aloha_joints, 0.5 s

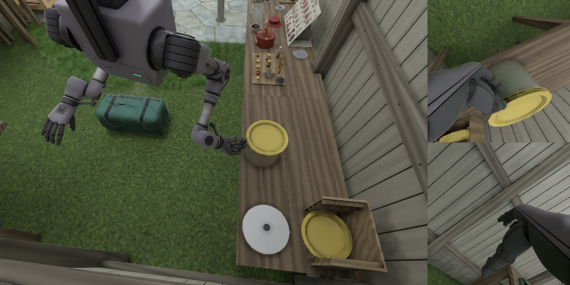R joints -55 14 138 -24 -18 16, 284 -303 1094, 52 -19 -83, 84 26 47, 96, tips 15 -12 123, 26 105 124, 5 106 125, -16 106 122, -40 102 103. L joints -49 4 108 -39 -93 -46, -37 450 963, -51 86 -1, -2 0 100, 16, tips 15 -31 125, 22 -63 125, 5 -62 125, -11 -40 66, -27 -37 59. Torso joints 642. Base. Camera 514 510 1867, -47 -19 -86, -35 94 -2
[-0.855, 0.076, 1.889, -0.687, -1.618, -0.804, 0.17, 0.015, -0.031, 0.125, 0.022, -0.063, 0.125, 0.005, -0.062, 0.125, -0.011, -0.040, 0.066, -0.027, -0.037, 0.059, -0.958, 0.250, 2.413, -0.422, -0.316, 0.283, 1.00, 0.015, -0.012, 0.123, 0.026, 0.105, 0.124, 0.005, 0.106, 0.125, -0.016, 0.106, 0.122, -0.040, 0.102, 0.103, 0.642, 0.000, 0.000, 0.000]

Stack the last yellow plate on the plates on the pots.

[-0.729, 0.073, 1.892, -0.731, -1.642, -0.967, 0.19, 0.015, -0.030, 0.125, 0.022, -0.064, 0.125, 0.005, -0.063, 0.125, -0.011, -0.040, 0.066, -0.027, -0.037, 0.059, -0.958, 0.255, 2.411, -0.434, -0.315, 0.299, 1.00, 0.015, -0.012, 0.123, 0.026, 0.105, 0.124, 0.005, 0.106, 0.125, -0.016, 0.106, 0.122, -0.040, 0.102, 0.103, 0.642, 0.000, 0.000, 0.000]
